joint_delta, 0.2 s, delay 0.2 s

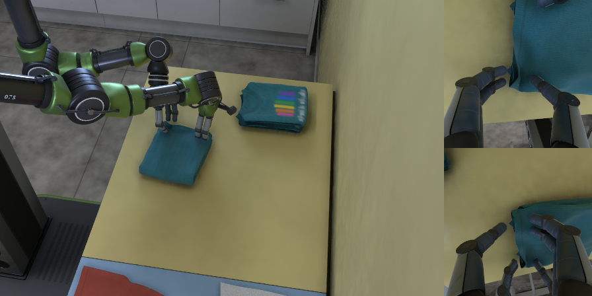R joints -39 49 27 32 -56 124, 557 222 796, -10 -9 -99, -12 -99 10, 37, tips 0 -28 145, 12 27 147, -12 27 147. L joints 17 -7 106 46 -105 75, 436 229 797, 16 -9 -98, -9 -99 8, 37, tips 0 28 145, 12 -27 147, -12 -27 147. Torso joints 627. Base. Camera 777 -811 1994, -10 63 -77, 99 16 0

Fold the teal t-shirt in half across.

R499538420507524472501t500500500i500500500m500501500 L502509484505486492501t500500500i500500500m500500500 B500500500
